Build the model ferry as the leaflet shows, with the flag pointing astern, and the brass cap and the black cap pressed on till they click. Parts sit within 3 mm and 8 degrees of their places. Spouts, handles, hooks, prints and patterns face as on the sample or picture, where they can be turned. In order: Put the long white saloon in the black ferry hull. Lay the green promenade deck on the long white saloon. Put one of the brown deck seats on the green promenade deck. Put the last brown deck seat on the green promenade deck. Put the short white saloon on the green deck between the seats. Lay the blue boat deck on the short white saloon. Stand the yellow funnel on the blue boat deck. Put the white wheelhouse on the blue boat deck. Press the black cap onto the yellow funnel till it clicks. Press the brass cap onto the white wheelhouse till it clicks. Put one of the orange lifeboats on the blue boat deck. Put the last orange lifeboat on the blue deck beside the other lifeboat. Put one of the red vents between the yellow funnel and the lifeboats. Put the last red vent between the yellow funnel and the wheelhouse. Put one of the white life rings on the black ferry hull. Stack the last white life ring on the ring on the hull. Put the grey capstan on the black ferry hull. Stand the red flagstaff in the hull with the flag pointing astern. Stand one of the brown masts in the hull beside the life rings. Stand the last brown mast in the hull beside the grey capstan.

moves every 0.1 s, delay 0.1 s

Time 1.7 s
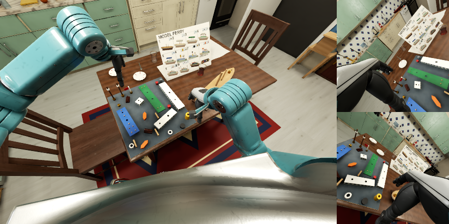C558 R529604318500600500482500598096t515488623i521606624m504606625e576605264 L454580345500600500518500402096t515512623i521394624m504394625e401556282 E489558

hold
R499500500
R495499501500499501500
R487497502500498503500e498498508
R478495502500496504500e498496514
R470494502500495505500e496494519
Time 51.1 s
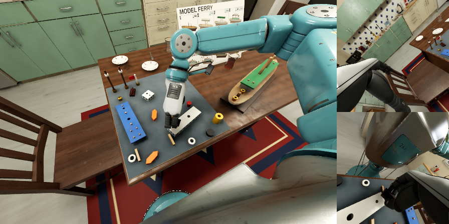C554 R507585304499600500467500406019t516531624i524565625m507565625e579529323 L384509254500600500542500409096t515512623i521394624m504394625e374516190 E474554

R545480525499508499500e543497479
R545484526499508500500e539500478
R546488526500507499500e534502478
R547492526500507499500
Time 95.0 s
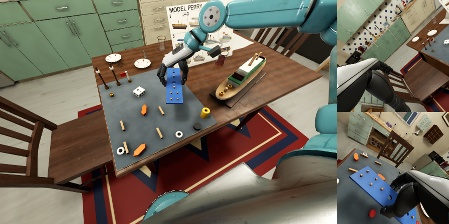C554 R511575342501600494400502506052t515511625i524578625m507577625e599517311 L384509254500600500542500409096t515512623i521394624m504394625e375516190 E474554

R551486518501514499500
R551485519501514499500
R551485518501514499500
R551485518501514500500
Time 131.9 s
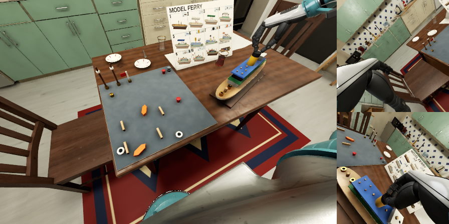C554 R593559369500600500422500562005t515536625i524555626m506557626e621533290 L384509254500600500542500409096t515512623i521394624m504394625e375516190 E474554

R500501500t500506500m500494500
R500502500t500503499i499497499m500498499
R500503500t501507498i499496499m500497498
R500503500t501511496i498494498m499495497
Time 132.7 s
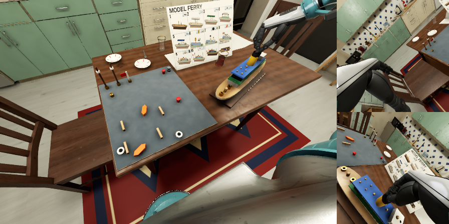C554 R594560369499600500422500562000t515543624i524550625m506550624e621533290 L384509254500600500542500409096t515512623i521394624m504394625e375516190 E474554

R500511501
R500513501i499495498
R500516502499499499500
R500519502
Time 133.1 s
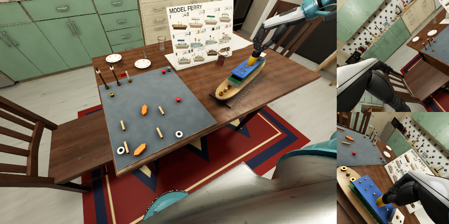C554 R594560369499600501422499562000t514543624i523549625m506550624e622533290 L384509254500600500542500409096t515512623i521394624m504394625e375516191 E474554

R500520502
hold
hold
R500522502
R500523502
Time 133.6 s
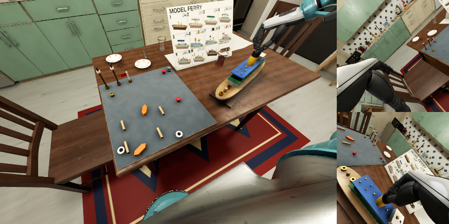C554 R594560370499600501422499562000t515543624i524549625m506550624e622533290 L384509254500600500542500409096t515512623i521394624m504394625e375517191 E474554

hold
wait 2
R500517502
R500511502
R500505502
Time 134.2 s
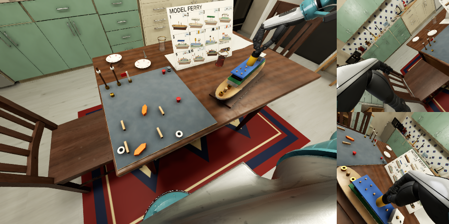C554 R594560370500600501422499562000t514543624i523549625m506550624e622533290 L384509254500600500542500409096t515512623i521394624m504394625e375516191 E474554

R500501501
R500499501t501503498i500504501m500503500
R500499500t500488500i502514501m500513501
Rt500479501i502521500m500518501
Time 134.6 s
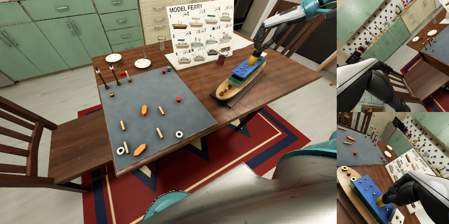C554 R594559369500600499421501562000t515543624i524550625m506551624e621533290 L384509254500600500542500409096t515512623i521394624m504394625e375516190 E474554

Rt500478501i500520500m500518501
R500500500i499514499m500513500
Rm500507500
hold
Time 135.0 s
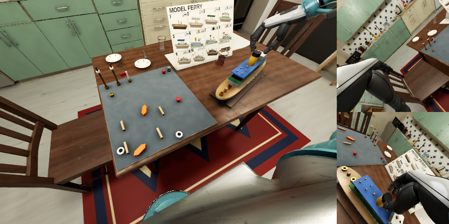C554 R594559369500600499421500562036t515521624i524572625m506572625e621533290 L384509254500600500542500409096t515512623i521394624m504394625e375516190 E474554

hold
hold
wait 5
R500503500
R500507500t500503500i500498500m500497500
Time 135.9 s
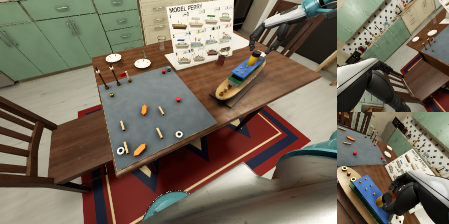C554 R594560369500600500421500562039t515520624i524574625m506573625e621533290 L384509254500600500542500409096t515512623i521394624m504394625e375516190 E474554

R500509500500501500500t500506500i500496500m500495500
R500508500i500496500
R500505500t500505500i500496500m500495500
Rt500504500i500496500m500495500
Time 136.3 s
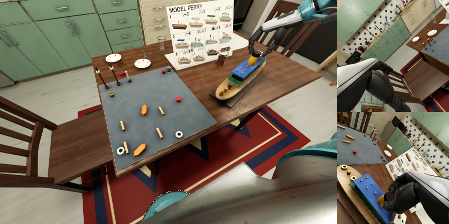C554 R594562369500600500422500562029t515525624i524570625m506569625e622533289 L384509254500600500542500409096t515512623i521394624m504394625e375516190 E474554

Rt500504500i500496500m501500500
Rt500499500i500496500m500501500
R501499500i500496500
Rt500503499i499500500m499497499
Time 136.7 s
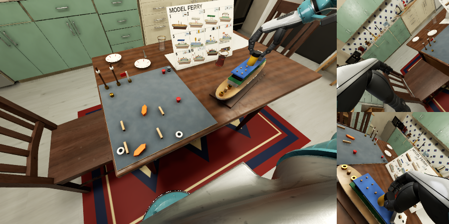C554 R594563369500600500422500562026t515527625i524567625m507569626e622533289 L384509254500600500542500409096t515512623i521394624m504394625e375516190 E474554

R500498500t500508498i499498499m500495498
R500498500m500495499
R500498500i500496499
Rt501508499m500495499
Rt501509498i499495499m500494498
Rt501510498
Rm500493498
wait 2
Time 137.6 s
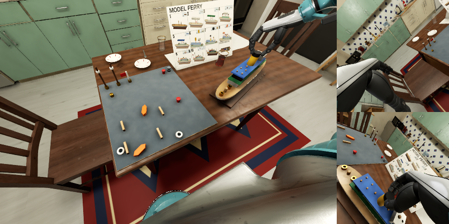C554 R594562369500600500422500562023t515528624i524566625m507567626e622533289 L384509254500600500542500409096t515512623i521394624m504394625e374516190 E474554

R500500500t500505499i500497500m500497499
R499499500t500501500i500501500m500500499
R495490498t500499500m500501500
R488481494t500501500i500500499m500499500
R472488487500501500500t500500499i500501500m500501500
R458503481500502500500t500497500i500502500
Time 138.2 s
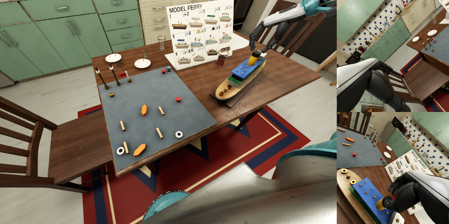C554 R588557366500600500422500563024t515528624i524567625m507568626e622533288 L384509254500600500542500409096t515512623i521394624m504394625e375516190 E474554

R451512477500502500500
R449513477500502500500
R449513477500502501500
R448513478500502501500t500499500
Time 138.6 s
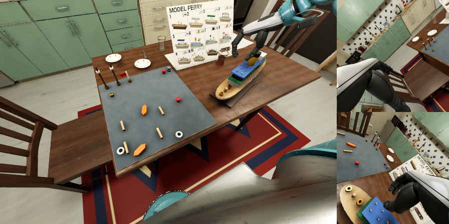C554 R570562358501600500424501565029t515525624i524569625m507569625e624533286 L384509254500600500542500409096t515512623i521394624m504394625e374516190 E474554

R448513479499503501500
R447512481
R446512484500502500500
R446513486500503500500
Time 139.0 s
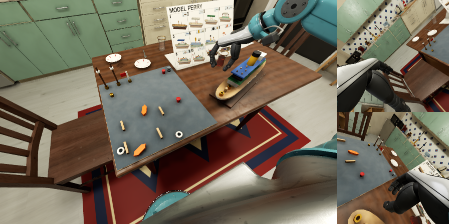C554 R548567350500600500426500567029t515525624i524569625m507569625e621534289 L384509254500600500542500409096t515512623i521394624m504394625e375516190 E474554

R445513488e478499531
R445513490500502501500e472497533
R445512492500503501500
R445514492500503500500
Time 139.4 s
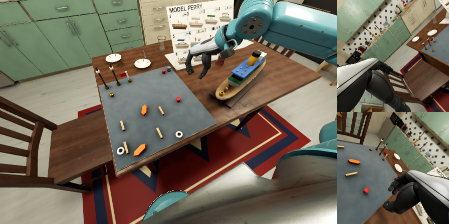C554 R522573346500600500429500571029t515525624i524569625m507569625e608534306 L384509254500600500542500409096t515512623i521394624m504394625e375516190 E474554

R445514492500502500500
R445513493500502501500
R445513494500503501500
R444513495e446503524
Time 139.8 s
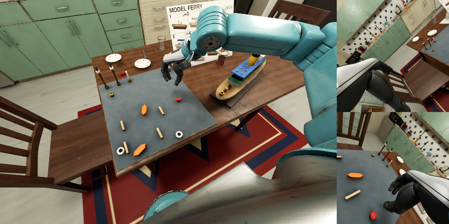C554 R499578343500600499432501573029t515525624i524569625m507569625e589536320 L384509254500600500542500409096t515512623i521394624m504394625e375516190 E474554

R444513496500502500500e446502519
R444512499501503500500
R445512501501503500500
R445514503500502501500
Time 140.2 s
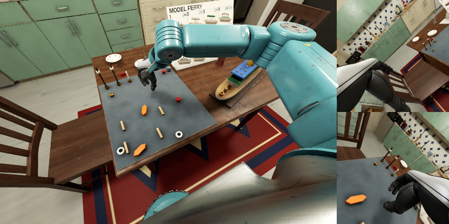C554 R476584343501600500434501575029t515525624i524569625m507569625e565538327 L384509254500600500542500409096t515512623i521394624m504394625e374516190 E474554

R445513507500502501500
R445513509500502501500e444505497
R445512510501502500500
R446512510501503500500
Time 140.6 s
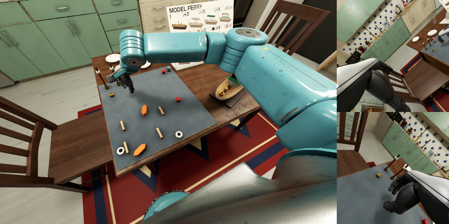C554 R455589345500600499436501577029t515525624i524569625m507569625e548540327 L384509254500600500542500409096t515512623i521394624m504394625e374516190 E474554

R450511510
R456510509501502501500
R469512507
R481513505
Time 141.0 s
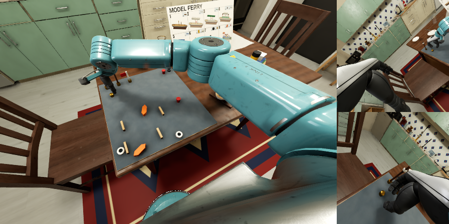C554 R436593349501600499439501579029t515525624i524569625m507569625e525542320 L384509254500600500542500409096t515512623i521394624m504394625e375516190 E474554

R492509504
hold
hold
hold
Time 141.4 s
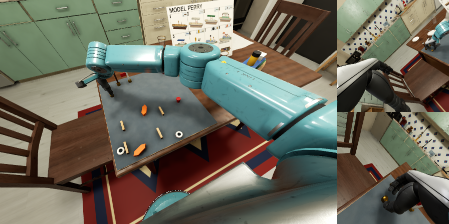C554 R432596350500600500439500579029t515525624i524569625m507569625e520544317 L384509254500600500542500409096t515512623i521394624m504394625e375516190 E474554

hold
R500505501
R500510501
R499512500
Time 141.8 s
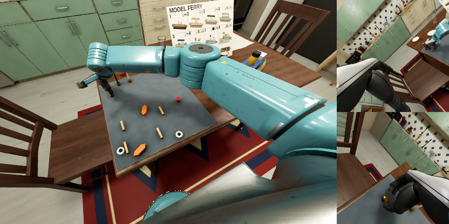C554 R432598350500600500439500579029t515525624i524569625m507569625e520545317 L384509254500600500542500409096t515512623i521394624m504394625e374516190 E474554

R499511500t500503500i500498500m500497500
R500510500t500505500i500496500m500495500
R501509500m500495500
R500505500t500504500i500496500m500494500
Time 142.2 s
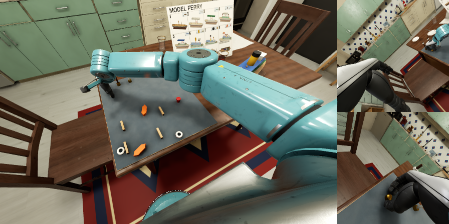C554 R432602350500600500439500579022t515529624i524566625m507565626e519548316 L384509254500600500542500409096t515512623i521394624m504394625e375516190 E474554

Rt500504500i500496500m500494500
R500500500t500504500i500496500m500494500
Rt500504500i500496500m500494500
Rt500499500i500496500m500499499
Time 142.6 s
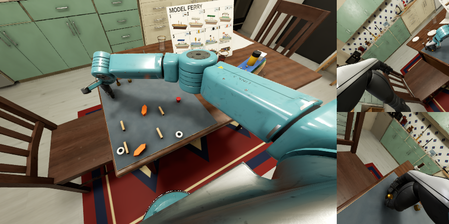C554 R432603350500600500439500579014t515531625i524562625m507560626e519548316 L384509254500600500542500409096t515512623i521394624m504394625e375516190 E474554

Ri500496500
Ri500496500
Ri500495500
Rt500504499i500499500m500499500
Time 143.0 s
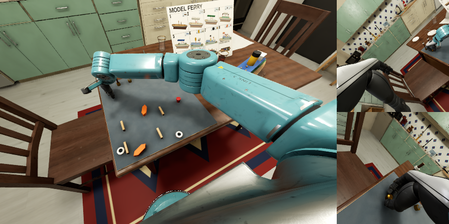C554 R432603350500600500439500579014t515530625i524557626m507559625e519548316 L384509254500600500542500409096t515512623i521394624m504394625e375516190 E474554

Rt500509498i499499499m499497499
Rt501508498
R505495501500501500500e505494504
R513486503i500497499m500497499e514489510
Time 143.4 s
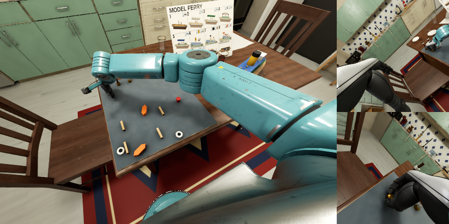C554 R433602350500600500439500580012t515532624i523559625m506559625e520547317 L384509254500600500542500409096t515512623i521394624m504394625e375516190 E474554

R526479506500501500500t500507498i500495498m500496498e527487516
R539479509499502500500e540489519
R547480510499503500500e547490518
R550481510500503500500t500509498i499496499m500496499e549490515
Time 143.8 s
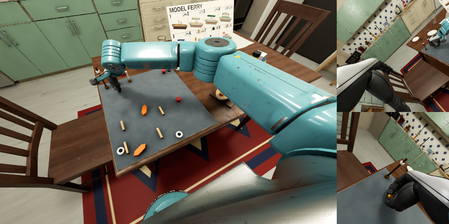C554 R447594353500600500442500581011t515532624i524557625m506559625e535542324 L384509254500600500542500409096t515512623i521394624m504394625e375516190 E474554

R551480511500503500500t501510497m500495498e549489511
R551480511t501511497
R550480511499502499500i498495498
R550481511499503499500
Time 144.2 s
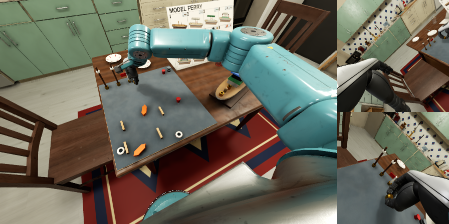C554 R468586358499600500444500583010t515533624i524558625m506559625e555539327 L384509254500600500542500409096t515512623i521394624m504394625e374516190 E474554

R550481511500503499500m500494498
R550480510500503500500e544489495
R550480511500503500500t501508498i500496499m500495498e542488493
R550481511499502499500t500507498m500496498
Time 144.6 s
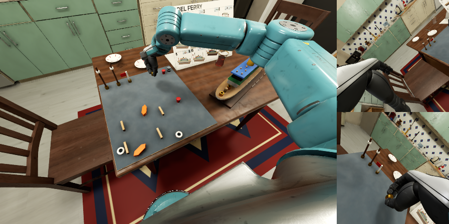C554 R487579361499600500448499585010t515533624i523557625m507559625e570536326 L384509254500600500542500409096t515512623i521394624m504394625e374516190 E474554

R550481511499502499500i500497499
R550480510500503500500t500507498i499497499
R548480510500503500500
R545482510
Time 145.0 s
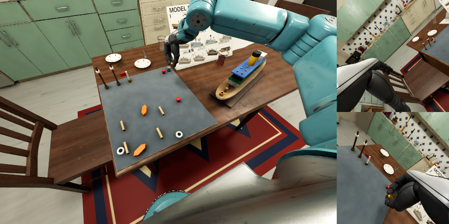C554 R510569366500600500451500587011t515532624i524557625m507559625e590533319 L384509254500600500542500409096t515512623i521394624m504394625e374516190 E474554

R540484509499502499500
R534487507500502500500
R523491505500502500500e515495490
hold
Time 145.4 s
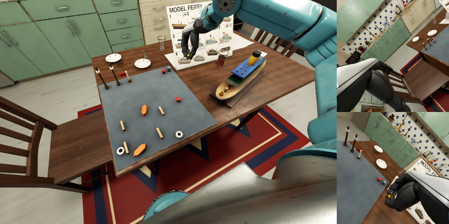C554 R523564368499600500453500588011t515532624i524558625m507559625e598532314 L384509254500600500542500409096t515512623i521394624m504394625e375516190 E474554

R502499501
hold
hold
B499499500
B496491500
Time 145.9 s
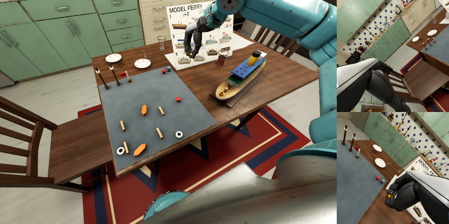C554 R525564369500600500454500589011t515532624i524558625m507559625e599531313 L384509254500600500542500409096t515512623i521394624m504394625e374516190 E474554

B490478501
B484465502
B481460501
B482464501
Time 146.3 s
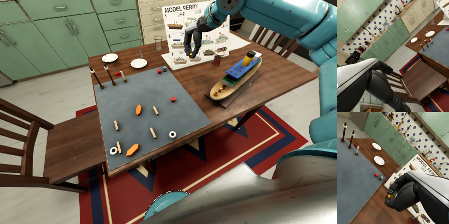C554 R525564369500600500454500589011t515532624i524558625m507559625e599531313 L384509254500600500542500409096t515512623i521394624m504394625e375516190 E474554

B487475501
hold
hold
hold
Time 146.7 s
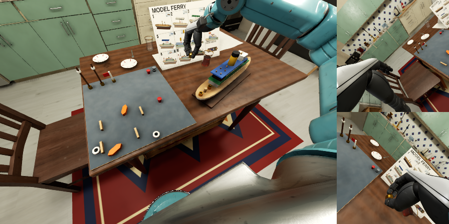C554 R525564369500600500454500589011t515532624i524558625m507559625e598531313 L384509254500600500542500409096t515512623i521394624m504394625e374516190 E474554

hold
hold
hold
hold
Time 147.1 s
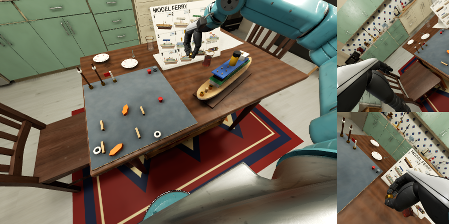C554 R525564369500600500454500589011t515532624i524558625m507559625e599531313 L384509254500600500542500409096t515512623i521394624m504394625e374516190 E474554

hold
R502499500
R513493503500501500500
R527487506
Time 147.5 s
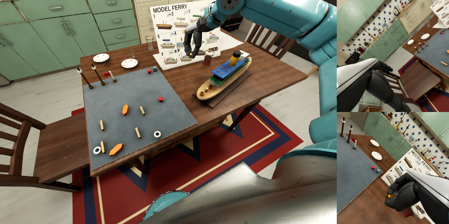C554 R525563369500600500454500589011t515532624i524558625m507559625e600531313 L384509254500600500542500409096t515512623i521394624m504394625e375516190 E474554

R540483509500502500500
R546482510500503500500
R550485511500503500500
R552490511500502500500
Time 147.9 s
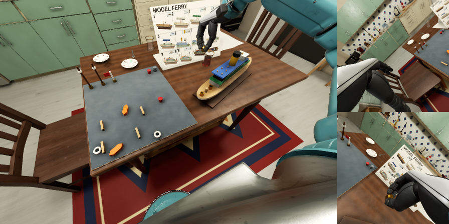C554 R542556372500600500457500590011t515532624i524558625m507559625e608530306 L384509254500600500542500409096t515512623i521394624m504394625e375516190 E474554

R554496512500503500500
R554500512500503499500t500509498i499496499m499495498
R553505512500503499500t500510497m499494497
R551510511i499495498
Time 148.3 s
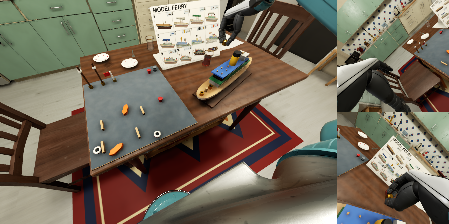C554 R562555376500600500460500592011t515532624i524558625m507559625e613531301 L384509254500600500542500409096t515512623i521394624m504394625e374516190 E474554

R546514510500502500500
R539515509500503500500
R528515506
R519514504t500508498i499497499m500495498
